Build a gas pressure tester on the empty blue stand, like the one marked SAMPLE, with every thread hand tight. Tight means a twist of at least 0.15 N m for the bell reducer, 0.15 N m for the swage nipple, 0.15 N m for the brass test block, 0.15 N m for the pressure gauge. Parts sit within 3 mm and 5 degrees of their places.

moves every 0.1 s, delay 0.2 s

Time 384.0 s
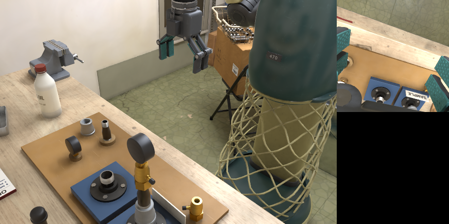C534 R509585442500600499571500430112e514475550

hold
B505500498
B517500494
B532500490
B543499486
B549499483
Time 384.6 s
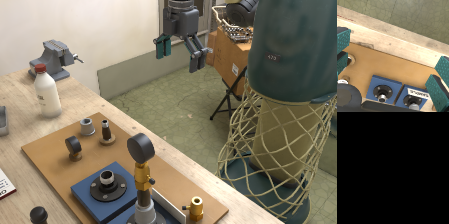C534 R505585441500600499570500429112e512475549

B548499485
B541500487
B528500492
hold
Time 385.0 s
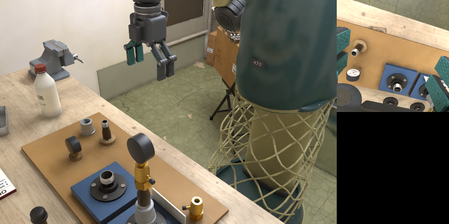C534 R485586432500600499567499426112e498475541

hold
hold
hold
hold
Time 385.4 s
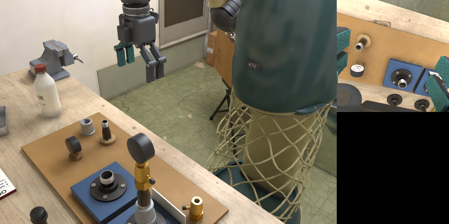C534 R481585430500600499566499425112e493476538

hold
hold
R501499500
hold
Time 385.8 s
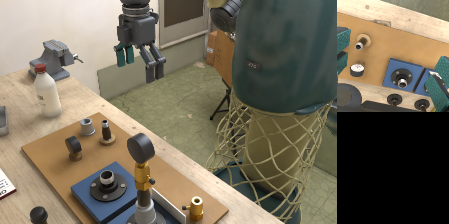C534 R481586430500600500566499425112e493475537

hold
R489508503500488500468
R477516507501474500500
R464525510501462500500e455531513
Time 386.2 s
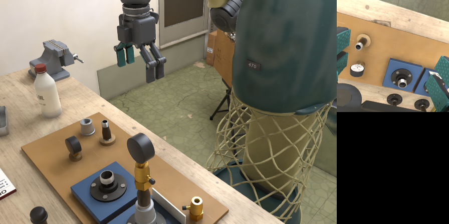C534 R480586430500600499568500426112e493475538

R456529511500455500500e448539517
R454530512500452500500e449543519
R455529512500451500500e455544519
R455529512500451500500e460544518
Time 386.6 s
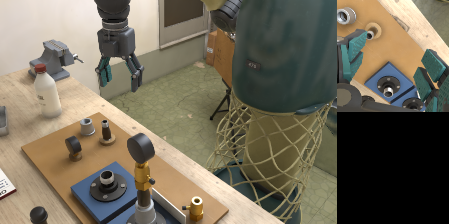C534 R467595434500600500595500468080e476488543

R455529512500452500500e464542517
R457530511500454500500e469540515
R462530510499457500500e474537513
R471527508499464500500e481530509
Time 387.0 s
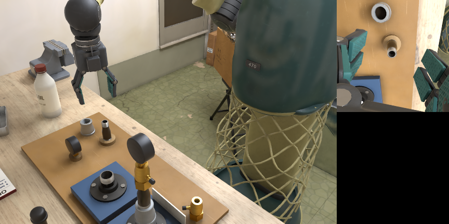C534 R445609440501600501588499548080e457507551

R480523505500472501500e487523505
R491517502500484501500
R497510500
R500504500
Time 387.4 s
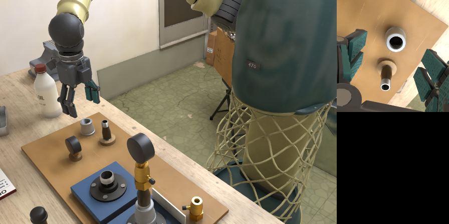C534 R433621443500600500555499584080e448521555

R501501500500500501500
hold
R500499500500500500500
hold
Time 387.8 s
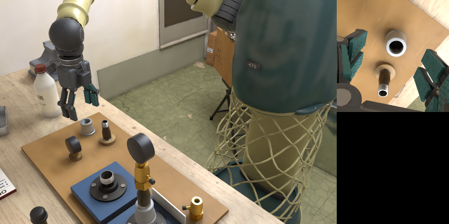C534 R432623444500600500553500585080e448522555

R501501500
R503508501
R505516503
R505523503
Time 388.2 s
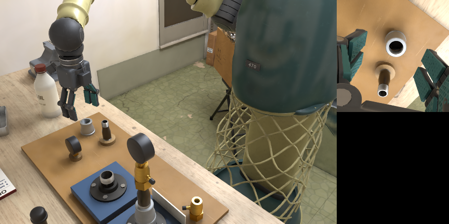C534 R432623444500600500553500585080e448522555

R503528502e494512496
R501526501
R500520500
R501513500
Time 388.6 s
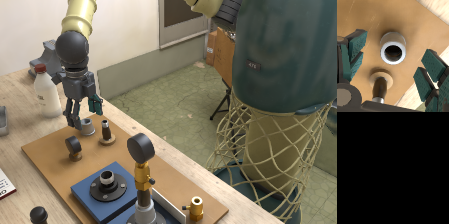C534 R434634445500600500553500585080e446526553

R501508500
hold
hold
hold
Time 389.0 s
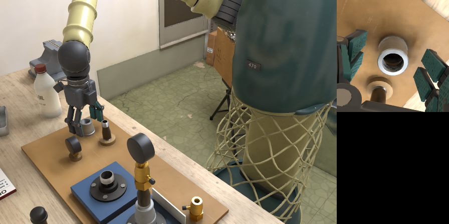C534 R434639445500600500553500585080e445528552

R501500500500500500460
R501500500500500500460
R500500500500500500460
R500499500500500500460
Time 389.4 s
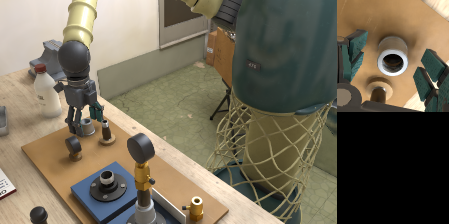C534 R434639445500600500553500585072e445528552

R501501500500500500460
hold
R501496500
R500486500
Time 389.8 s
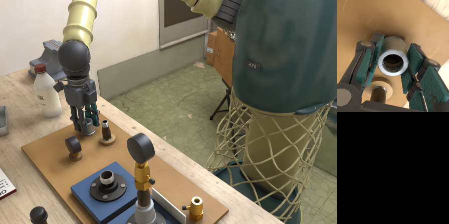C534 R434639445500600500553500585037e445528552

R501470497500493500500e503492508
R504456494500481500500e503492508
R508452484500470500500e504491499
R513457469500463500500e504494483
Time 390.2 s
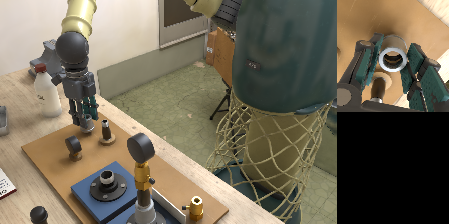C534 R434633445500600500550500587038e446526554

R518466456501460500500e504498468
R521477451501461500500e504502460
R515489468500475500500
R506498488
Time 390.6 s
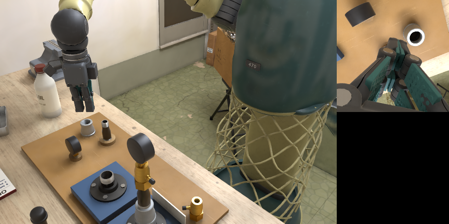C534 R439614433500600500500500600000e447523548

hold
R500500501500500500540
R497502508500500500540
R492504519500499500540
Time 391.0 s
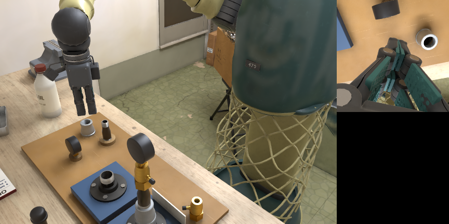C534 R442611425500600500479500598000e448524541

R486506533500499500540
R482507540500499500540e493508538
R485511534500499500540
R490515524500500500538
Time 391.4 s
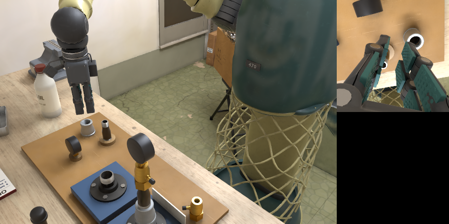C534 R438613435500600500477500597035e447524548

R495515513
R498511505
R499506502
hold
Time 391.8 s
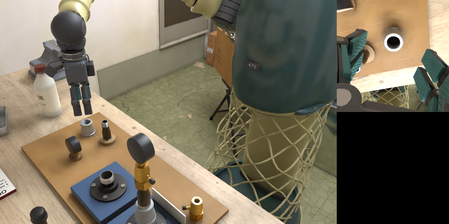C534 R434619444500600499477500597080e445528559

R501500500
hold
R501500498500499500500
R501507498
R501516499
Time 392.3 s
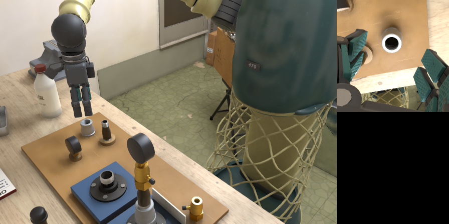C534 R434620444500600500477500597080e445529559

R501526500e494513495
R501532500
R501532500
R501525499
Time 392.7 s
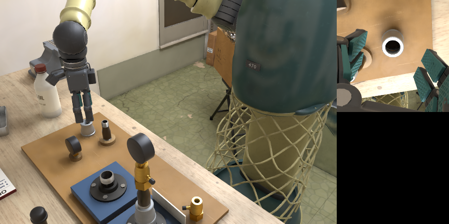C534 R434625444500600500476500597080e443531557

R501517500500500500500
R501511500
hold
R500502500
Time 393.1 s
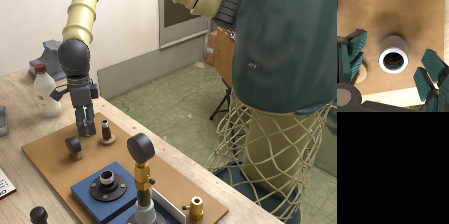C534 R434638444500600500476500597080e442535555

hold
hold
R501499500500500500460
R501499500500500500460
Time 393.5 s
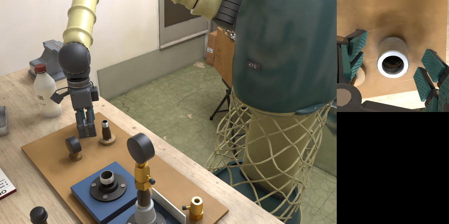C534 R434640444500600500476500597080e441536555

R501500500500500500460
R501500499500500500460
R500500499500500500490
R500493500500500500490e500500502
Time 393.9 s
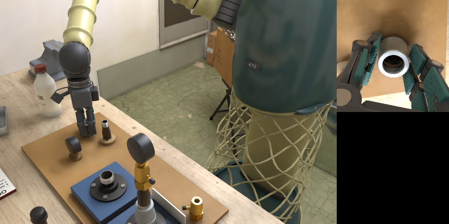C534 R434640444500600500476500597043e441536555

R500482500500500500490e502495505
R502467498500495500500e504490505
R503453494500489500500e506485504
R508450482500483500500e507484493
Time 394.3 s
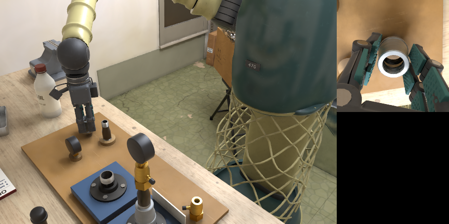C534 R434635444500600500475500597043e442535556

R514455468501479500500e507487477
R519467456501477500500
R521477450500477500500
R524486447500477500500e508499451
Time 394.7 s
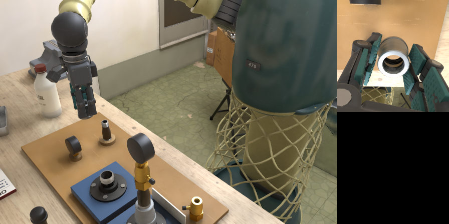C534 R437617437500600500454500589043e444529552

R525491446499477500500e508504449
R525496444499477500500e510506448
R525498444499477500500e512508447
R525501446499477501500e513511449
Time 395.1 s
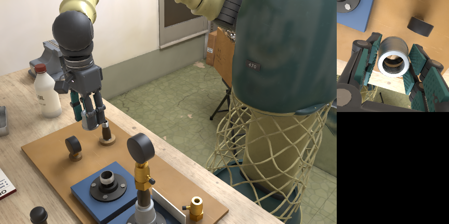C534 R448610411501600500424500565043e448528531

R523504449499478501500e513514452
R518508458499482500500
R514511468499486500500
R508512481499492500500
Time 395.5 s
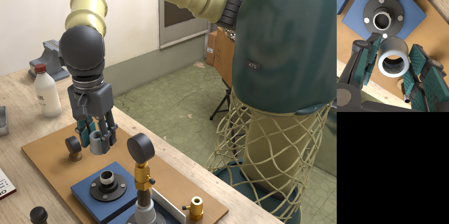C534 R458611388500600501407500536043e453533509

R504509491
R501506498
hold
hold
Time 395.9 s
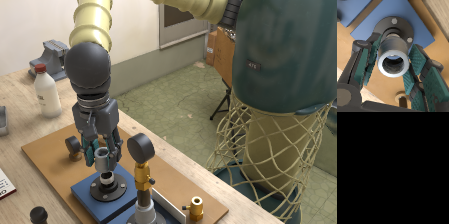C534 R461615381500600500403500526043e456537499

R500499500
hold
R500502500
R500507501
R500510501
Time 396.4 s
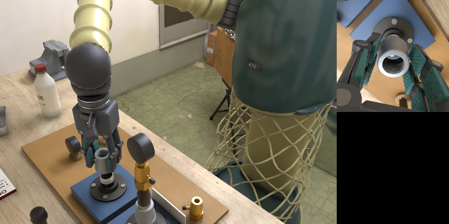C534 R461616381500600500404500526043e456537499

R500511500
R501509500
R501507500
R501505499
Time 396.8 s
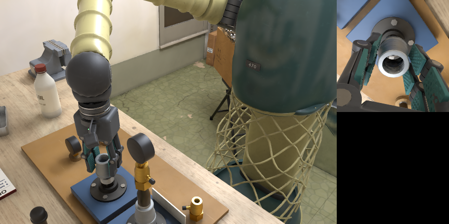C534 R461621381500600500404500526043e456539499

R501505499e498506499
R501504500
R501503501
R501502500
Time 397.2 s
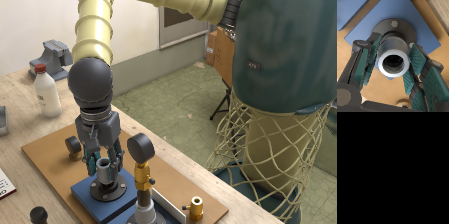C534 R461623381500600500404500526043e455541498

hold
hold
R501501500500521500500
R501501500500543500500e507488496
R501501500500552500500
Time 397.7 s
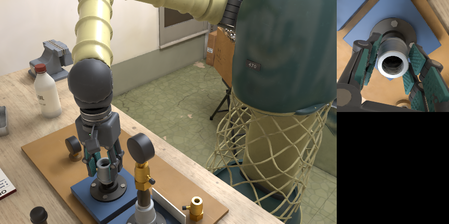C534 R461624381500600500404500527042e455541498

R501501500500553500500e508487496
R501501500501553500500
R501501500501554500500e511485494
R501501500501555501500
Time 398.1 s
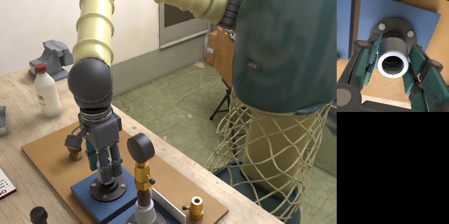C534 R461624381500600500444500583042e458535497

R501501500501555501500e513484493
R501501500501555500500
R501501500500555500500
R501501500501556500500e517483491
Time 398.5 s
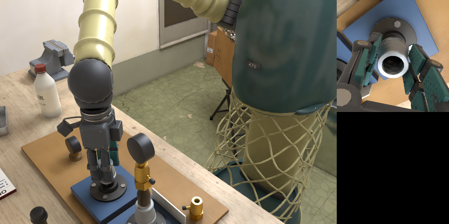C534 R461624381500600500522500597042e463528495

R501501500501556501500
R501501500501557501500
R501501501500558500500e521483489
R501501501500558500500
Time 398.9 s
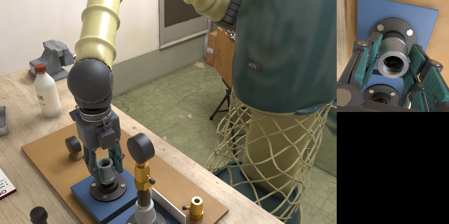C534 R461624381500600500587500549042e471520491

R500501501501558500500e524484487
R501501501501558501500
R501501501501558501500e528485485
R500501501501558501500
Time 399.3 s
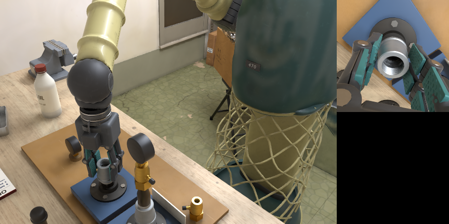C534 R461624381501600499594499465042e480513487

R500501502501557500500
R500501501502557501500e531490482
R500501502502558501500
R499500502501549501500
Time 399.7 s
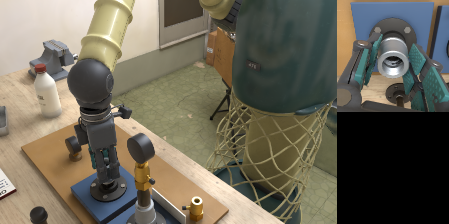C534 R461624381501600499533499406042e492506481

R499500502501527501500
hold
hold
R500499501500500500500
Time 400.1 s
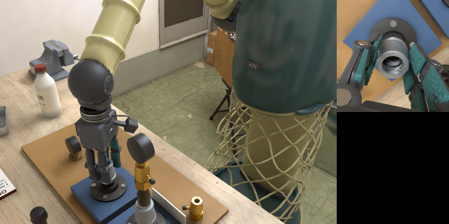C534 R461624381500600499468499405042e503504475

hold
hold
hold
R500499500500500500500
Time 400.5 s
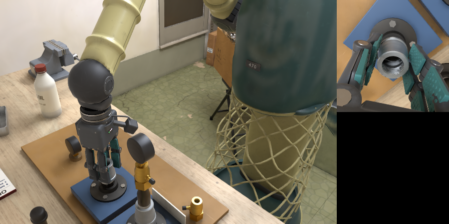C534 R461624381500600499466499406042e503504475

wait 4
R500500500500500500510
R500500500500500500509
hold
hold
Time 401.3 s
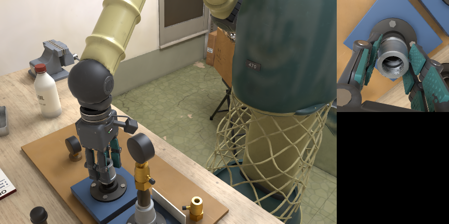C534 R461624381500600499466499406044e503504475

R501500501501488500500
R500500501501467500500
R499500501500452500500
R499500501500446499500e469509517
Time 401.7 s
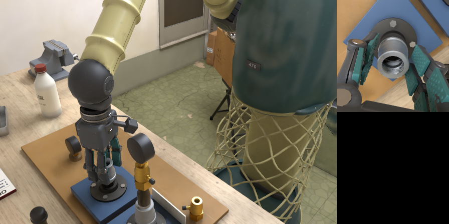C534 R462624381500600500472500404051e502504475

R500501501500444499500
R500500500500443500500
R501500499500442500500e470514515
R501499499500442499500
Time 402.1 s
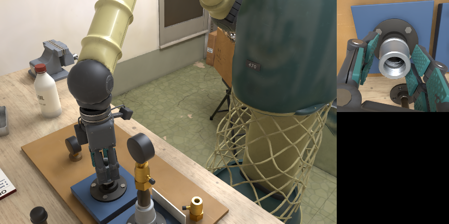C534 R461624381500600500548500412051e490507481

R500500500500443499500
R500500500500443499500e475518513
R501500500500442500500
R500500500499443500500e478518511
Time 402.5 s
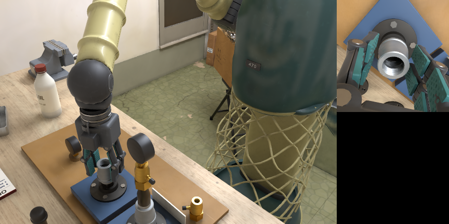C534 R461624381500600500598500479051e479514487

R501500500500443499500
R501500500500444499500e481520508
R501500499500445500500
R501500500500445500500e484519507
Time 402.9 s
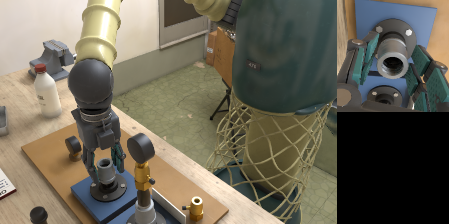C534 R461624381500600500579500561051e469522492

R500499500500446500500
R500501500500446499500
R500500500500445499500e487518505
R501500499500446500500
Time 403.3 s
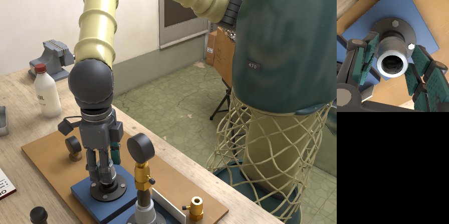C534 R461624381500600500518500598051e462529495

R500500500500447500500e489518504
R501500500500448500500
R500500500500448499500
R501500499500459499500e494512502
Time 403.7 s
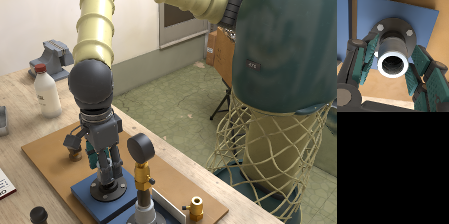C534 R461624381500600500434500575051e457537497

R500500500500480500500
hold
hold
hold
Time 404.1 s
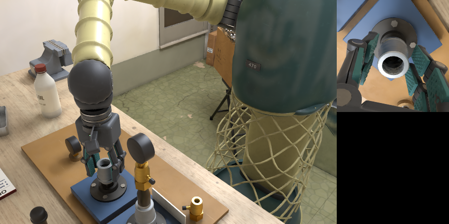C534 R461624381500600500404500527051e455541498

R501500500500500500460
R501500500500500500460
R500499500500500500460
R500499500500500500490
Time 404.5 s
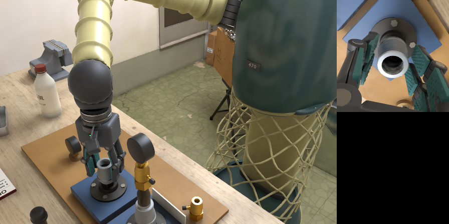C534 R461624381500600500404500527045e455541498

R500499500500512500490
R500500500500533500490e504492499
R500500500500548501500
R500500500500552501500e508486497
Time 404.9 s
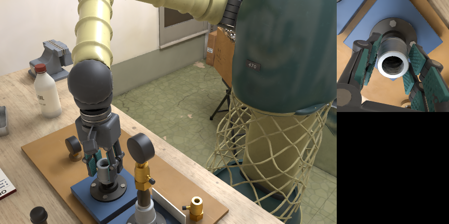C534 R461624381500600500408500540042e455541498

R500500500500552501500
R500500500500554500500
R500500500500555500500e511483495
R500500500501555501500
